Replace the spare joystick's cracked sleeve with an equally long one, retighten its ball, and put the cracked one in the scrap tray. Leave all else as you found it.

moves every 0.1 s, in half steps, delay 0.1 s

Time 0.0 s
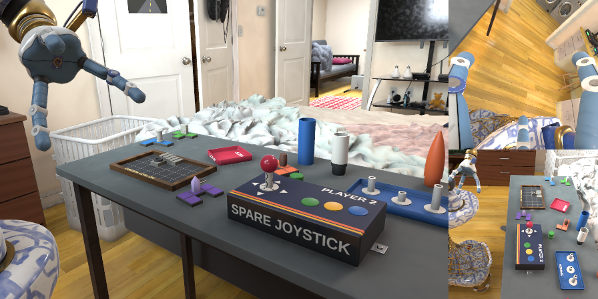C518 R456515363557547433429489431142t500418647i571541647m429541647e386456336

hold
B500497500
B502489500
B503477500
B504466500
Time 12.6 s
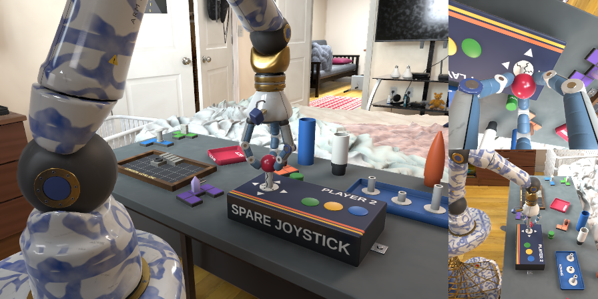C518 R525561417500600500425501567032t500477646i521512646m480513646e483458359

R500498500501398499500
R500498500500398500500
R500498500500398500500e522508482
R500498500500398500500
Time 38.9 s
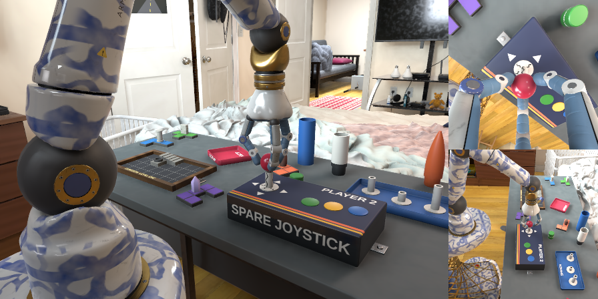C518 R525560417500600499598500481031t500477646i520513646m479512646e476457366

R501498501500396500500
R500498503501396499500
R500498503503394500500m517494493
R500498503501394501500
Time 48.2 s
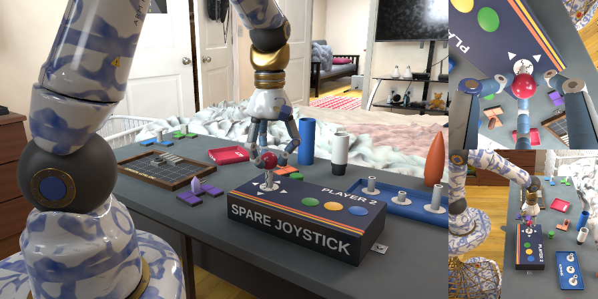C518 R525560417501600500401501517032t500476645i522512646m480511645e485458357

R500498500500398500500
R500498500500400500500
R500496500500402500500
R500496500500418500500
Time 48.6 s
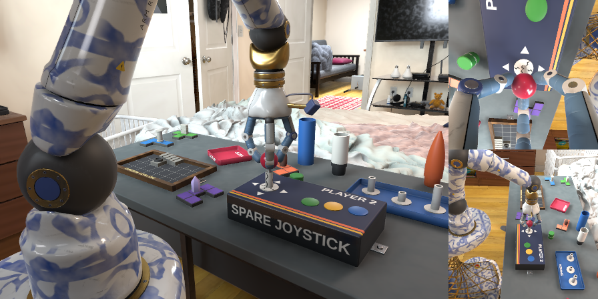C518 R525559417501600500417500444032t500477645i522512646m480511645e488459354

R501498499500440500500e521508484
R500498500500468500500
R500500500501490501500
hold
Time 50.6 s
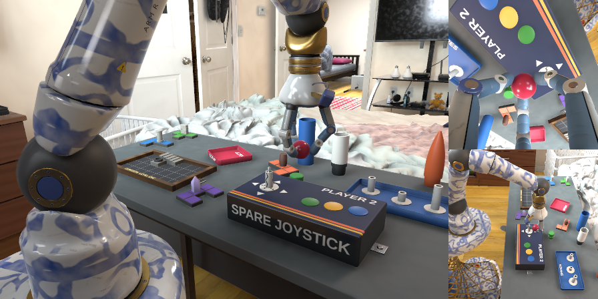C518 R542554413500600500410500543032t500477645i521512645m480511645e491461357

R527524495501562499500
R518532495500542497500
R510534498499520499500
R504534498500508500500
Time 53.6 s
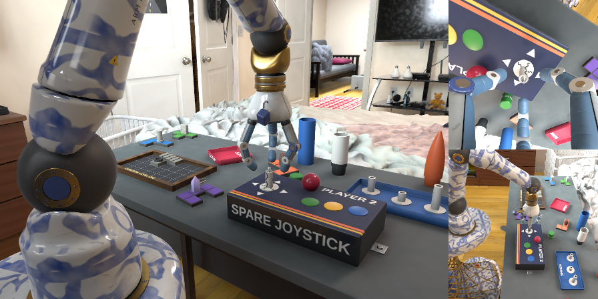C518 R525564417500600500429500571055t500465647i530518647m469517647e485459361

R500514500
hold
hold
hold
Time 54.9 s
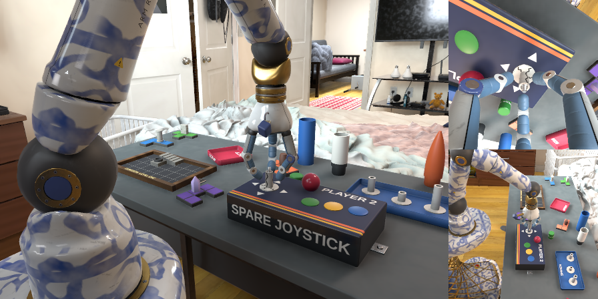C518 R525567417500600500429500570031t500477647i519511647m478513647e486459361

Rt500505500i495497500m504497500
Rt500505500i495497500m504497500
R500500500500498500500t500505500i495497500m504497500
Rt500505500i495497499m504498500
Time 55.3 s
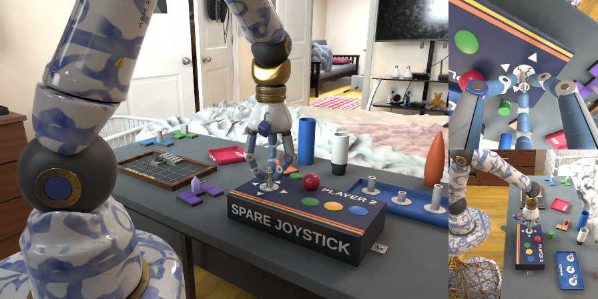C518 R525567417500600500428500570019t500483647i514508647m483510647e486459361

Rt500505500i499499499m505498500
Rt500505500m505498500
R500500500t500500499m505497500
Rm505497500
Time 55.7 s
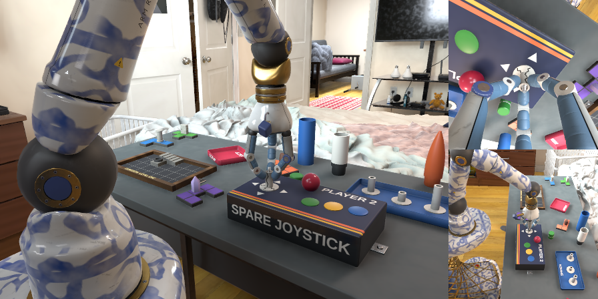C518 R525567417500600500428500569014t500487647i514508647m487508647e486459361

R499498501t500504498i495497498m503498498
R500488500500502500500t500510497i490494495m508495495
R500478500t500512495i487493493m510494493
R499466499500502500500
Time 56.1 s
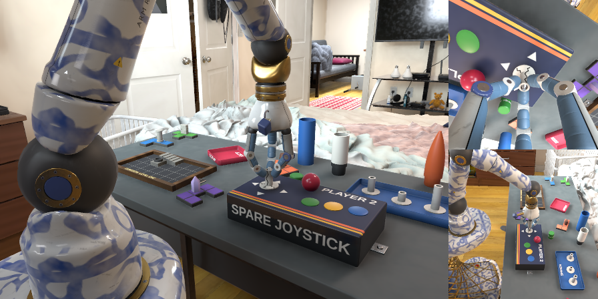C518 R525564417500600500429500570011t500488647i513507647m489507646e484459360

R500458500
R500456500t500509496
R499458504i489492494
R495462520507500496500
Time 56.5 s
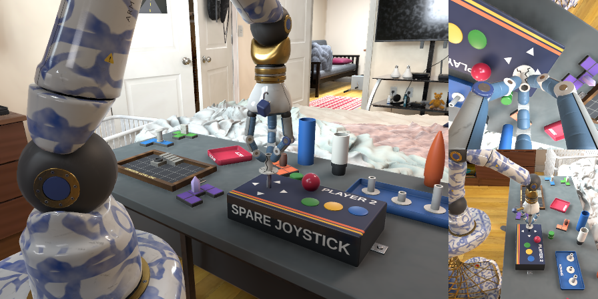C518 R525555417500600500429500571011t500488646i513508646m489507646e480457359

R487470540515500490500
R481482567524500484500
R476492590526500481500
R475498600526500484500t500510495i488492493m511493494
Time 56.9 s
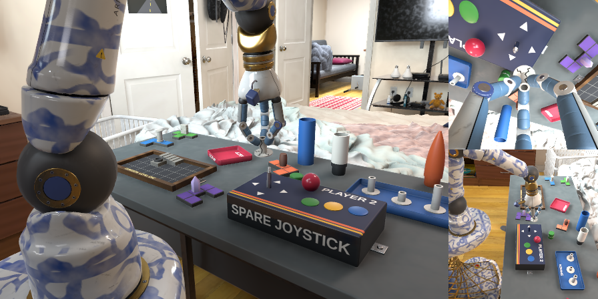C518 R522550432511598515429498570011t500488647i513507646m489507646e474455360

R475500603526500486500t500512495i486491492m512492493
R475500605522500491500t500513494i484490491m514491492
R475500605518500495500t500513493i484490490m515491491
R474500607514498500500
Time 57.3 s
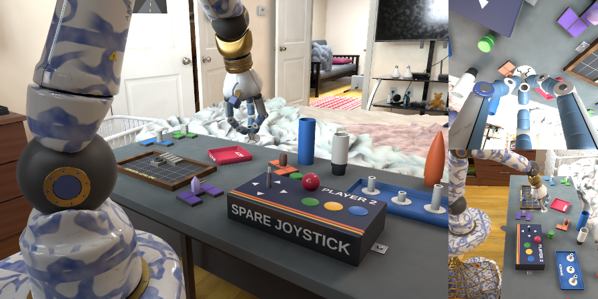C518 R517550455518594530429492569010t500489647i513507646m489507646e478457367

R474500607510498501500e541530555
R477500607504500504500
R475500608499500507500
R477498610492498509500
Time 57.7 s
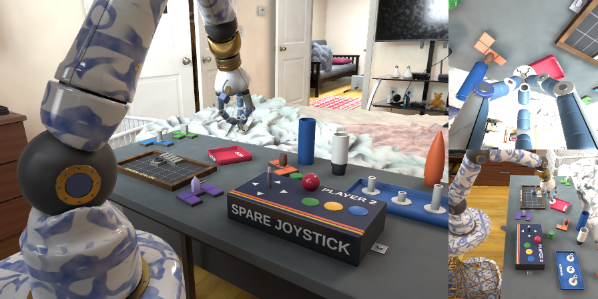C518 R511550478515593532428488569010t500489646i513507646m489507646e486466382

R478502608486498512500
R480520597485500510500
R481540584488500507500
R485554566495500506500
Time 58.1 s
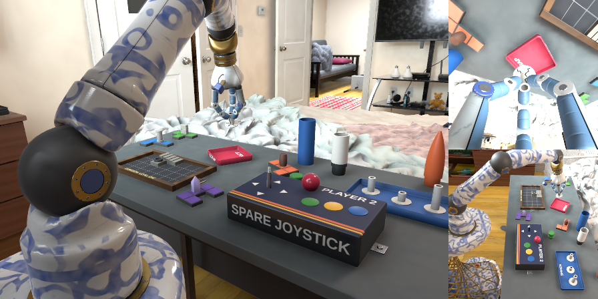C518 R507555499508597521429491570010t500489646i513507646m489507646e489485405

R492558547
R495544528
R496528516
R499514504
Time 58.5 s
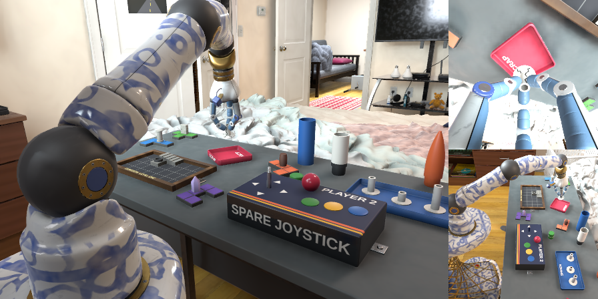C518 R505565506507598520429490570010t500489646i513507646m489507646e488494413

R500504500
hold
hold
R500510500m514490491
R501522499499498501500
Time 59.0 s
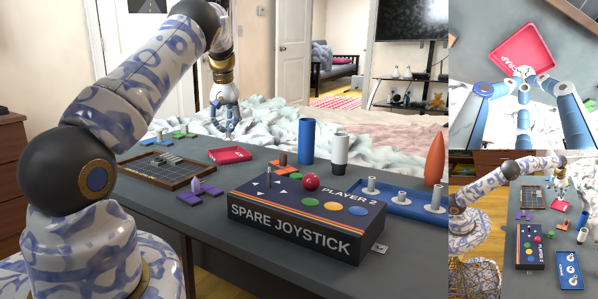C518 R505566506507598521429490570010t500489646i513507646m489507646e489494413

R501536496496498502500
R501546496493500502500
R500546497
R501542499
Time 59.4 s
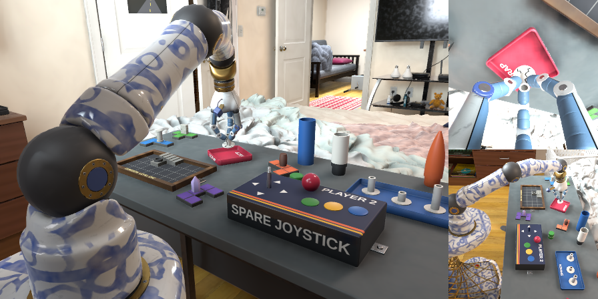C518 R505574506506598517429492570010t500489646i513507646m489507646e489498415

R501530499
R500522500
R500512500
R500504500
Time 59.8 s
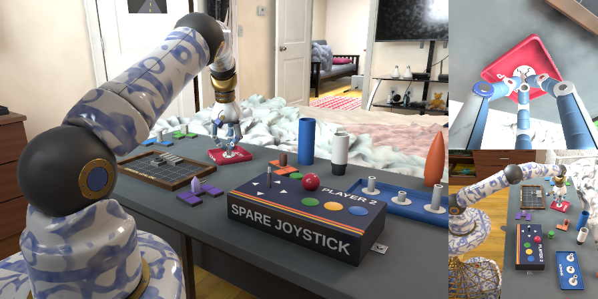C518 R505581506506598517429492569010t500489646i512507646m489507646e490500416

hold
hold
Rt500506497i492495496m507495496
Rt500499500i499500500m501500500
Ri501500500m499501500
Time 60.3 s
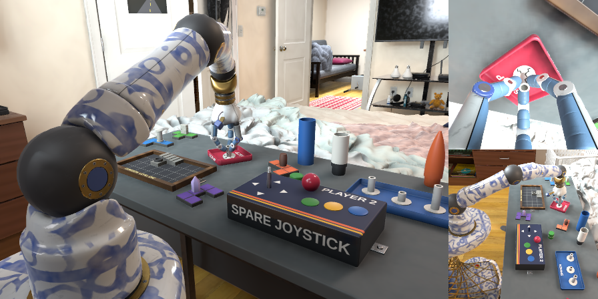C518 R505581506506598517429492569011t500488647i513507646m489507646e490500416

R500498500t500499500i501501500m499501500
R501488499t500499499i502501499m498501499
R501474499t500498499i502501499
R505450494503500500500t500490500i507504500m493504500
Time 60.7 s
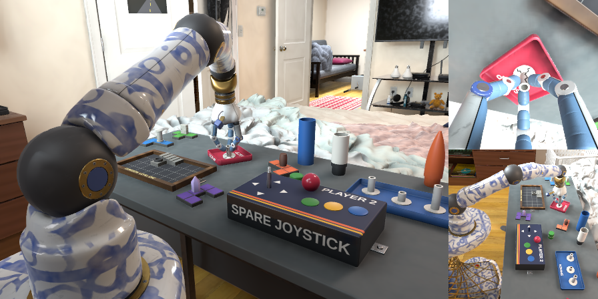C518 R505580506506598517429492570015t500486647i514509647m487508646e490500416

R511430488506500497500t500489500i508505500m492504500
R525416477508500494500i506503500
R537412466512500493500t500496500m496502500
R555426453514500491500e519432427
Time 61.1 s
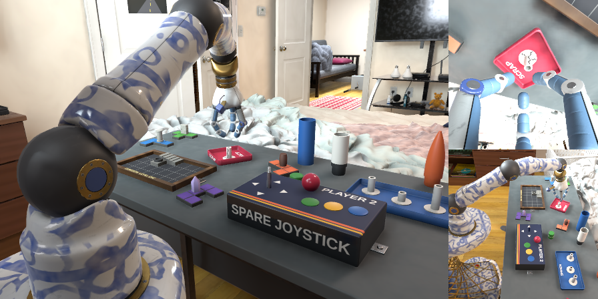C518 R509563502509597523428490569033t500475646i522513646m480512646e491487406

R569448441514502488500e522438421
R579474434514502485500
R583492429512502487500
R585498429508502488500
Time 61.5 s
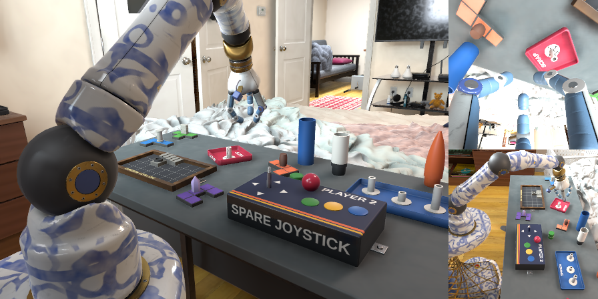C518 R525554489518593533428489569035t500475646i522513646m478513646e494474390

R587500431502502489500
R586502432500502489500
R586500432497502492500
R586500432496502493500
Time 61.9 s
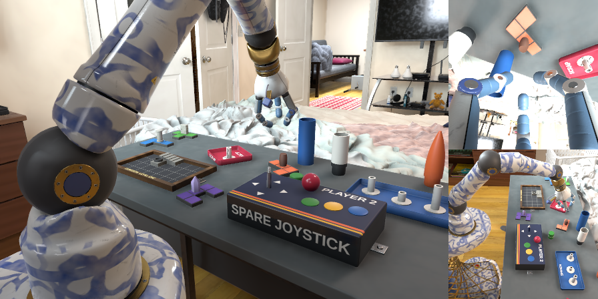C518 R544554474526590535428493569035t500475646i522513646m478513646e498471379

R588500432493502496500
R587500434490502499500
R587500434486502503500
R587498434483500509500
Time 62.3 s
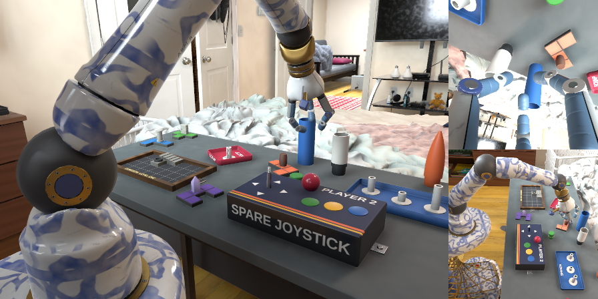C518 R563554458527592529429499570035t500475646i522513646m478513646e504474374

R587500436481500512500
R583514438481502512500
R575528444483502512500
R561544456489500506500e541554503
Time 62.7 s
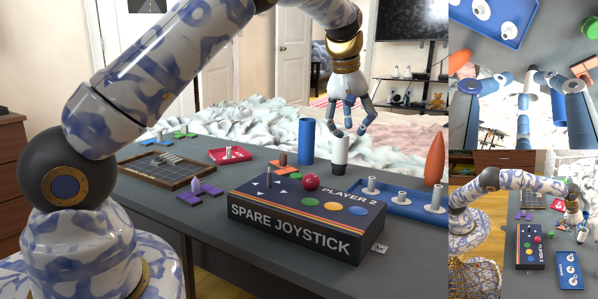C518 R581556444519597516429502571035t500475646i522513646m478513646e515485375

R544554467496500499500e529536492
R526544481
R511528488500502497500
R504514496
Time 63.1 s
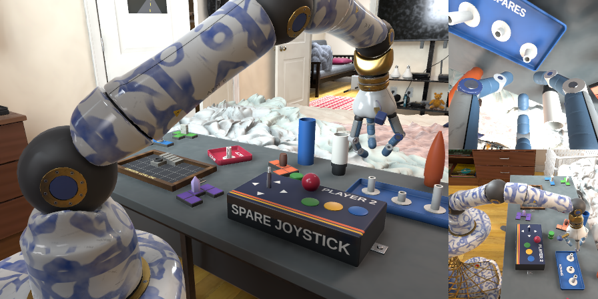C518 R589566437518598513429504570035t500475646i522513646m478513646e520490373

R500504500500500497500
hold
hold
R500500500497494503500
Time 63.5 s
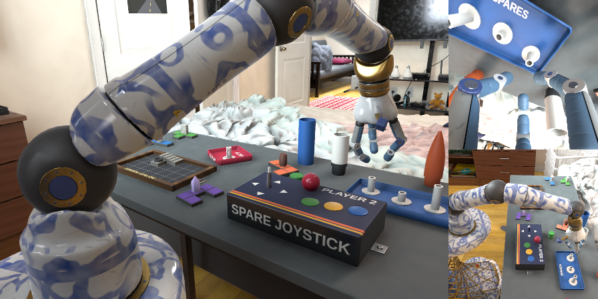C518 R589567437519597512429505571035t500475646i522513646m478513646e520490373

R499504499493484507500
R500514497485470513500
R501524496481460518500
R501532499484462517500
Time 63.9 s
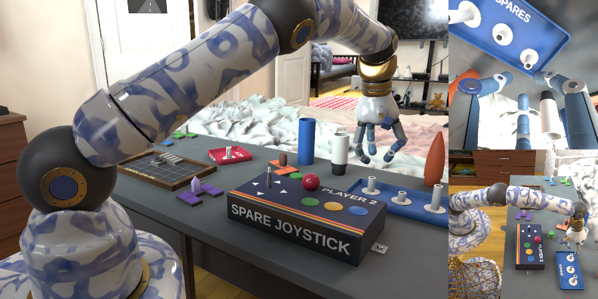C518 R589569436510599507419504558035t500475646i522513646m478513646e523500379

R501538499489470514500
R500542500495482509500
R500540500497494503500
R500530500
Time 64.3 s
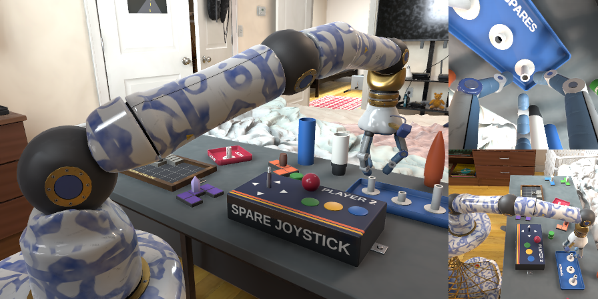C518 R589578436500600500409500541035t500475646i522513646m478513646e526511384

R500522500
R500512500
hold
hold
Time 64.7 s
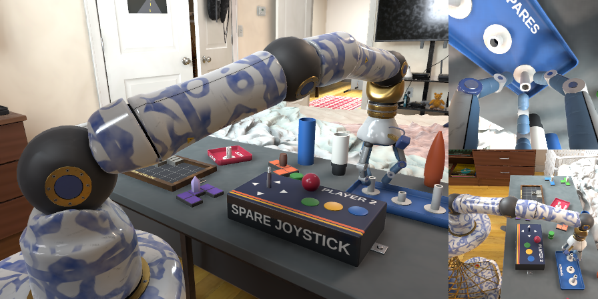C518 R589582436500600500409500541035t500475646i522513646m478513646e526511384

R497500500t500502500i498499500m501499500
Rt500505500i496498500m503498500
R497500500
Rt500505500i496498500m503498500
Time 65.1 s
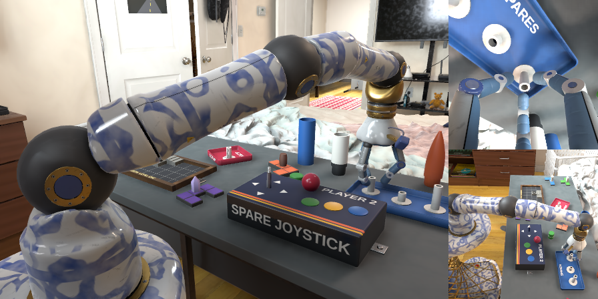C518 R588582436500600500409500542032t500477646i521512646m479512646e526511384

Rt500505500i496498500m503498500
Rt500505500i496498500m503498500
Rt500505500i496498500m503498500
Rt500505500i496498500m504498500
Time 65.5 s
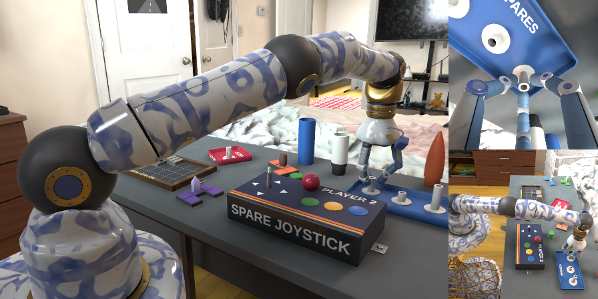C518 R588582436500600500409500542020t500484646i516509646m483510646e526511383

R500500500500498500500t500505500i496498500
Rt500505500i496498500m504498500
Rt500501500i500499500m500500501
R500498500t500504498i494496497m506496497
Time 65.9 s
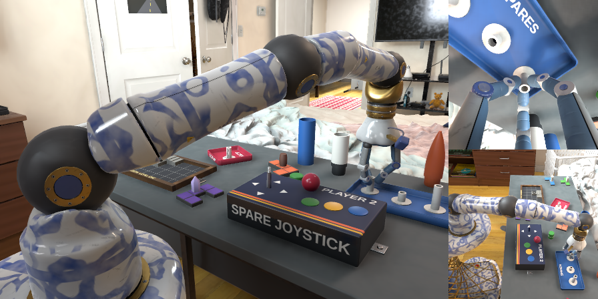C518 R588582436500600500409500541013t500488647i513508647m486508647e526511383

R500490500t500509495i488493493m512493493
R500478500500502500500t500512493i483491490m517490490
R500460500
R499446499i485493491m516492491
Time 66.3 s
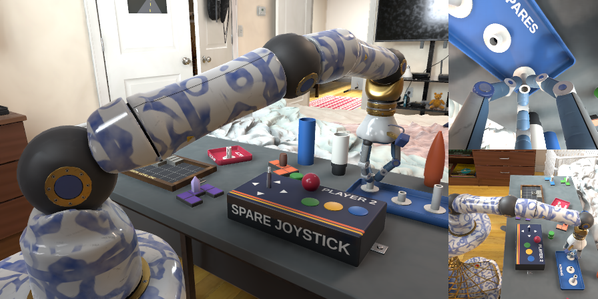C518 R588579436500600500409500542010t500490646i512506646m487507646e525509384

R499438499
R496436499501502499500
R484434496507506490500
R470430491512508481500
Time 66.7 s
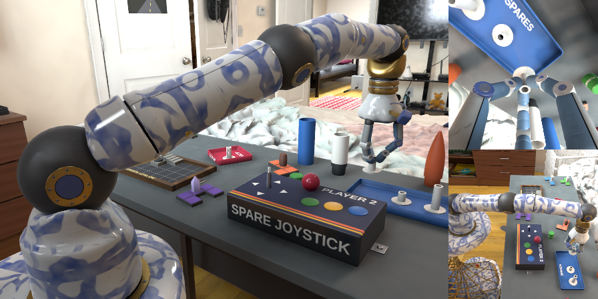C518 R588565436502600502410501543010t500490645i512506646m487508646e522500381

R448428482516512477500
R431436480519514477500e425370410
R416456473518514481500
R403478469515514487500
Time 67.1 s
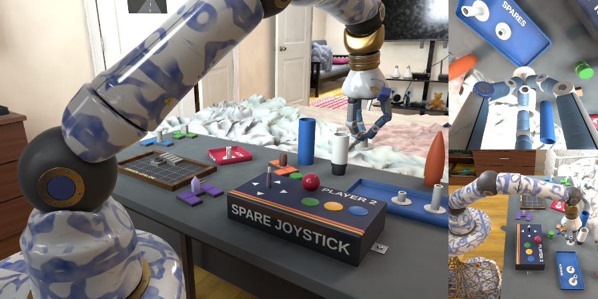C518 R577550433520597514415511552010t500490645i512506646m487508646e507472363

R399496468511512494500
R399502468507512501500t500509495i484494491m516491490
R400504469499512510500
R403502472493512516500
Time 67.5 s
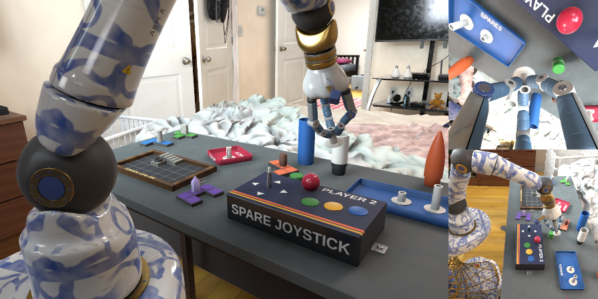C518 R555548426527594519421510561010t500490645i511506646m487507646e486459356

R406502472488512524500
R406504475484510529500
R417506477481508529500
R432508482482508525500
